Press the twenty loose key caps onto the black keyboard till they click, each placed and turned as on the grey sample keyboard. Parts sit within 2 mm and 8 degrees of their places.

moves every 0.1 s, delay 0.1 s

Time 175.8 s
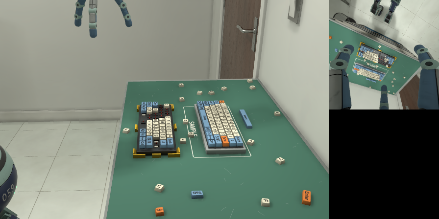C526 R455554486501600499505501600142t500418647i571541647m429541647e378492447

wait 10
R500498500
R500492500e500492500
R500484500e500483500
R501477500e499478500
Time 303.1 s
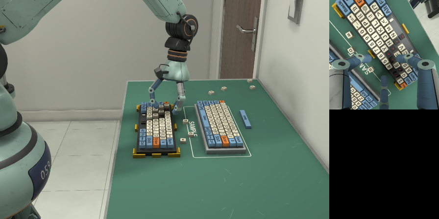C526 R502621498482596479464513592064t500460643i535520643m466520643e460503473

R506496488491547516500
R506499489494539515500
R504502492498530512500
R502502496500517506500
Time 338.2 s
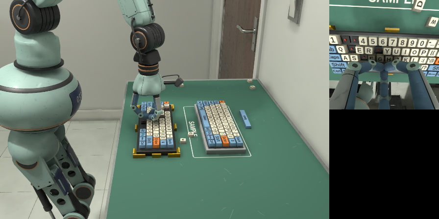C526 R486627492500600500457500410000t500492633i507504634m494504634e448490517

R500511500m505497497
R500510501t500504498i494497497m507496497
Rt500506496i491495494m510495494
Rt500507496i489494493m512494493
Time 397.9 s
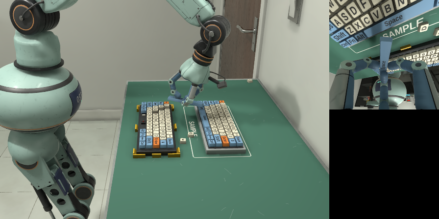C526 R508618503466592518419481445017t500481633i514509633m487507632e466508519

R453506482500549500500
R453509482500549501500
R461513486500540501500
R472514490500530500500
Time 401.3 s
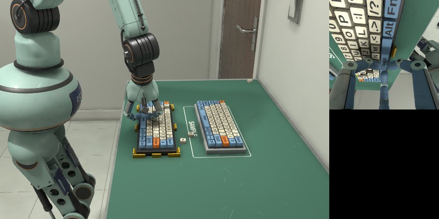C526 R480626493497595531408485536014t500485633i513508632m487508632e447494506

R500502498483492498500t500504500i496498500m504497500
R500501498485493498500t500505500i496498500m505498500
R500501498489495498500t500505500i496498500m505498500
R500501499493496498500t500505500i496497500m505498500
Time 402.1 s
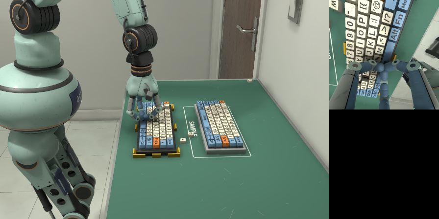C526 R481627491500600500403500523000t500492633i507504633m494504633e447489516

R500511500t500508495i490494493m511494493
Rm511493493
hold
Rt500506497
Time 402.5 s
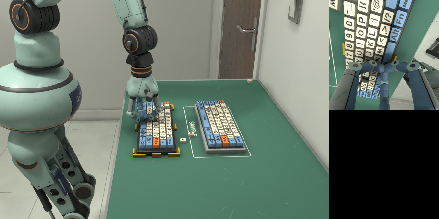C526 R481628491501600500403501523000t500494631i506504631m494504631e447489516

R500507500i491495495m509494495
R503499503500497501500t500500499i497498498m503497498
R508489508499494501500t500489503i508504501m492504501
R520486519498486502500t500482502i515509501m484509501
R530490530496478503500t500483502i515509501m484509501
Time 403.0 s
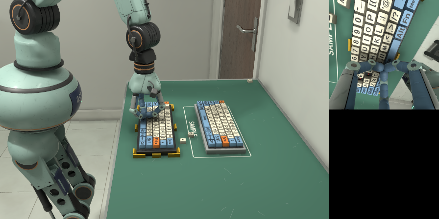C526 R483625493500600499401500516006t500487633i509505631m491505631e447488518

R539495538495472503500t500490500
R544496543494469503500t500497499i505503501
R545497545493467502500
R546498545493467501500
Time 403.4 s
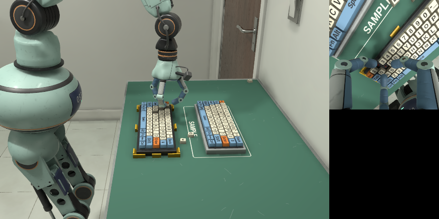C526 R501623510497599489404494473035t500474633i522513632m478512633e453489530

R545499545494467500500
R545499545494467499500
R545499544494467498500
R544500544494467497500
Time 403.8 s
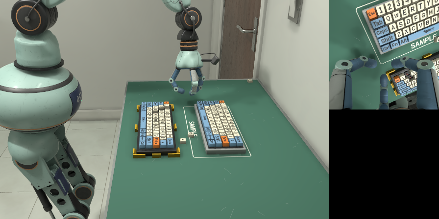C526 R522622530505598479430489430036t500474633i522513633m477513633e460495544

R543501543494467496500
R544501543495467495500
R544501543496467494500
R545502543496466494500
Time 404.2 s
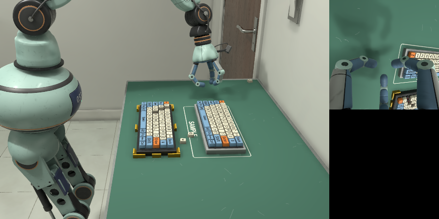C526 R542622549522595477471484406036t500474633i522513633m477513633e466501555

R545503543497466493500
R545503542498467493500
R545503541499467492500
R543503539499468492500
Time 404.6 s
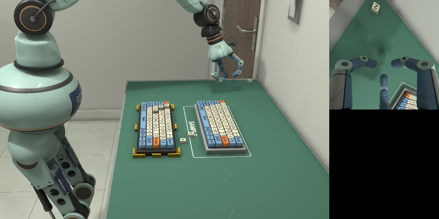C526 R562623569539591488520479404036t500474633i522513633m477513633e470510562

R539504535500471493500
R536505532501474494500
R528507524502480495500
R520507517502485496500
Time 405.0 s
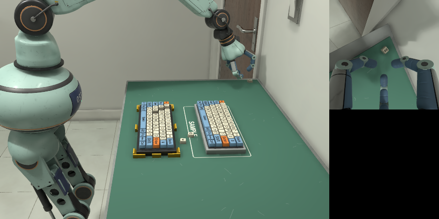C526 R579625584548587506555475420036t500474633i522513633m477513633e476522565

R511504508502492497500
hold
hold
hold
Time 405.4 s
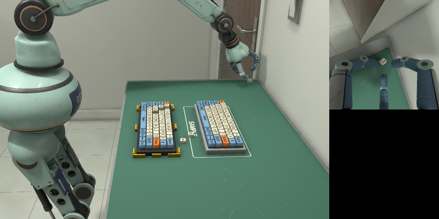C526 R583626588550586512562474426036t500474633i522513633m477513633e478528565

R506504500t500505500i496498500m505498500
R511508501t500503499i497498499m503499499
R512513502t500504500i496498500m504498500
R511515502500501500500t500502499i497498499m503499499
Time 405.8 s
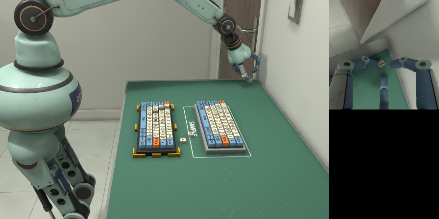C526 R586629588550586512562474426029t500478632i520511632m480512632e479532565

R508513502t500501500i499499500m501499500
R505509501t500501499i497498498m503498498
R502504501t500499500i500500501m499500500
Rt500500501m500500501
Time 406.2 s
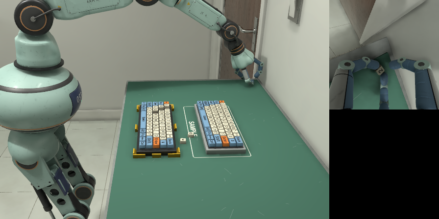C526 R589634589550586512561474425024t500480632i517510632m483510631e481540565

R500501500i501501501
hold
Rt500505500i496498500m504498501
Rt500501500i498499499m501499500
Rt500501499i498499499
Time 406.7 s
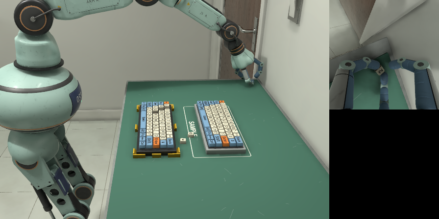C526 R589634589550586512561474425021t500482633i516510633m484510632e481540566

Rt500500499i498499499m501499499
Rt500501500
hold
hold
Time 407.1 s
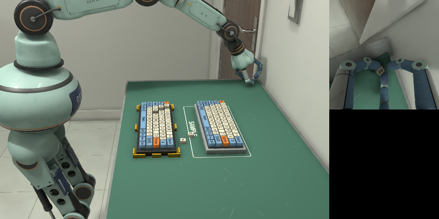C526 R589634589550586512561474425019t500482632i514508632m485510632e481541565

hold
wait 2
R499494499500498500500
R497488497500496500500
R492486492500492500500
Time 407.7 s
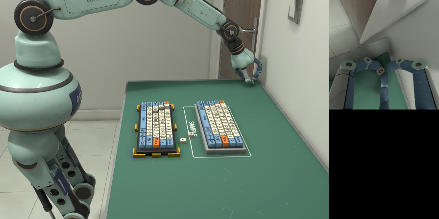C526 R588632588550586513563474426019t500482632i514508632m485510632e481540565

R488489488500488500500
R485490486500485500500
R482491484500482500500
R480492481500480500500
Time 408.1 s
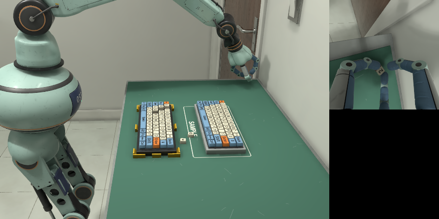C526 R582627584547586521575474439019t500482632i514508632m485510632e480530560

R477493479500477500500m500499500
R473494476500473500500
R469494471500468500500t500501499
R463493466500463500500m501499500
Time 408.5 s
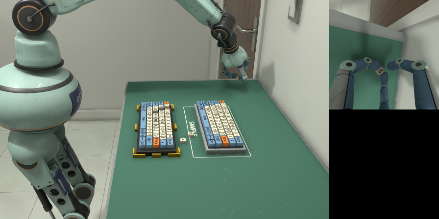C526 R571624574536586537592473471019t500482632i514508632m484509632e478521551

R457494461500457501500
R455495459500454501500
R453497457500453501500
R453498457500453501500
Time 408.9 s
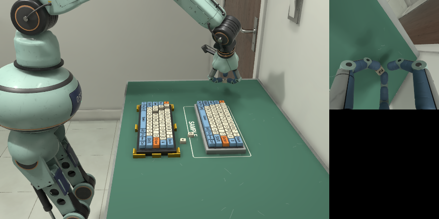C526 R552622558508586551591473531019t500482632i514508632m484509633e476519538

R452499458499452501500
R453500459499453500500
R451501458499453501500
R452501459499453501500
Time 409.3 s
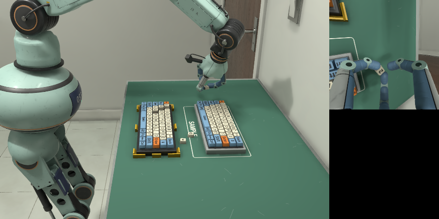C526 R530621540473586544549473583019t500482632i514508632m485509633e476520529

R453502460498453501500
R452503460498453501500
R453505461498454501500
R461507467498461500500
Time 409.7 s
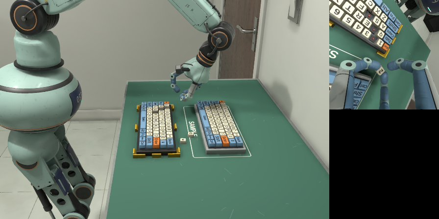C526 R508622522451586517485473595019t500482632i514508632m485509633e473516528

R471508475498470500500
R484505486499483501500
R495502495499494501500
hold
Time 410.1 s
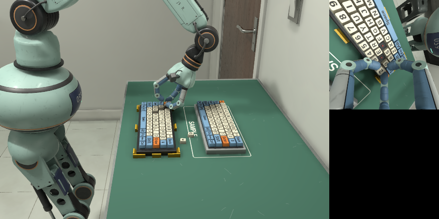C526 R497624512448586498452473584019t500482632i514508632m485509633e470510529

hold
R499501499
R498501498500501500500
R498501497500502500500
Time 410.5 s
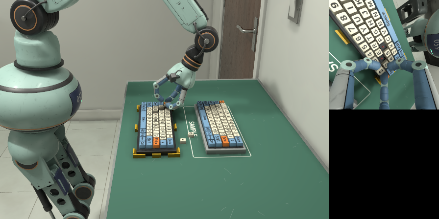C526 R497625512448586498453474584019t500482632i514508632m485509633e470510529

R498501498
R498502499500501500500
R499502499
R500502500
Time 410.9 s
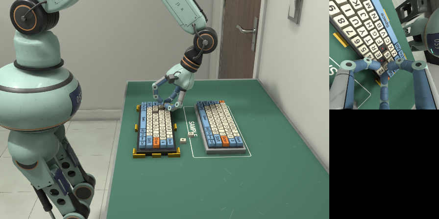C526 R496625511448586498454474585019t500482632i514508632m485509633e470510529

R500502500
hold
hold
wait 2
Rt500499500m501500500
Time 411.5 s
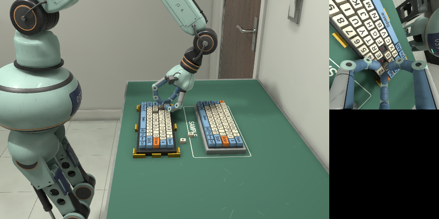C526 R496626511448586498454474585019t500482632i514508632m485509633e470510528

R500499500t500498500i502501500m498501500
R500497500m498501500
R500496500i502501500
Ri502501501m499500500
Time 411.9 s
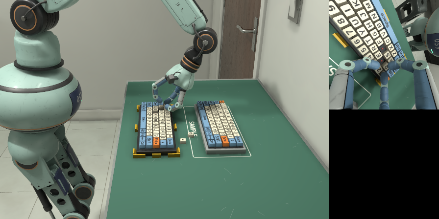C526 R496625511448586498454474585022t500480632i515509632m483510633e470510528

hold
hold
R501501500500500492500t500505501i496498501m504497500
R502501500500500484500i496498500
R501501500500500479500t500505500i496497500m504497500
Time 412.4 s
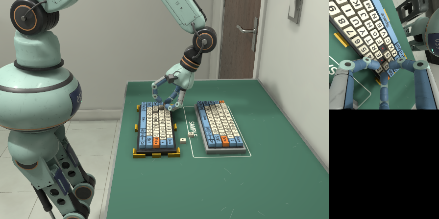C526 R497625511452588499453476585022t500481632i516510633m483510633e468507529

R501502500501500477500t500504500i495497500m505498500
R502502500501500477500t500504500m505498500
R502502500500500480500t500504500i495497500m505498500
R502502500500500485500t500505500i495497500m505497500
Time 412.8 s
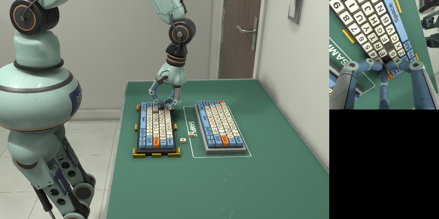C526 R498626512483599499447492585009t500487633i511506633m489507633e459495529

R501501500500500489500t500505500i495497500m504497500
R501502499t500505500i495497500m505497500
R500504499t500501499i497499498m502499498
R500508500t500503497i495497496m505497496
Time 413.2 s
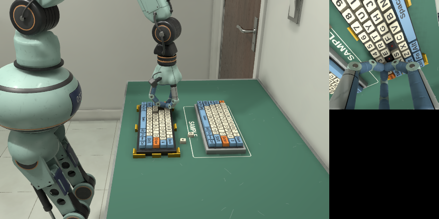C526 R499627512500600499447501585000t500492634i507504634m493504634e455491528

R500512500t500503498
R500510500t500504498i494497497m506496497
Rt500507497i490495495m509495495
Rt500508496i489494493m511494493
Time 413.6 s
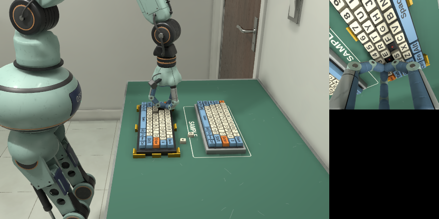C526 R499628512500600499447501585000t500493632i507504632m493504632e456492528

hold
R501508500m511494494
R502498499500503500500t500499502i498499501m501499501
R503488498500508501500t500480510i515509509m484509509
R505486496498517502500t500474510i528516510m472516511
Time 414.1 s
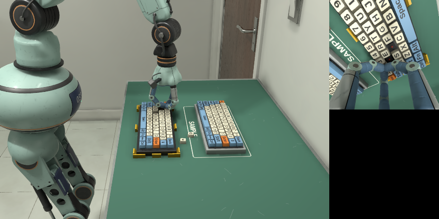C526 R499627511500600499450501587000t500492633i507504634m493504633e455492528

R506489495497526502500t500473507i527516508m473516508
R509492493497535504500t500483503m483510504
R512493490497542505500
R513495489497546506500
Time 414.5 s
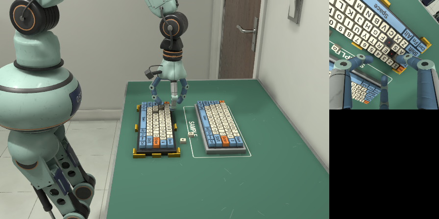C526 R502622508494600497492503600061t500463643i534520643m466520643e455491529

R513495488498550507500
R513495488499550508500t500498500
R513496488500550508500
R513497487502550507500
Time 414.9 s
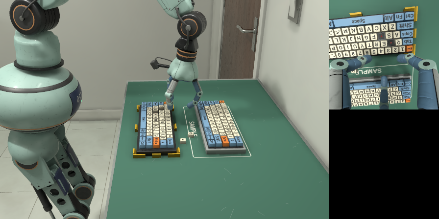C526 R508620503483598503561509578065t500460643i535521643m465520643e459497525

R512497487503551506500
R512497487505550505500
R512497487506551505500
R512498487506550504500
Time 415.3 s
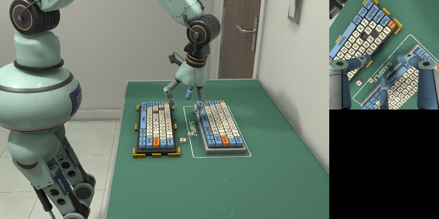C526 R513618498483596522598514514065t500459643i535521643m465520643e462504517

R512499487507551502500
R511498487507550500500
R510498487507550499500
R510499487507550498500
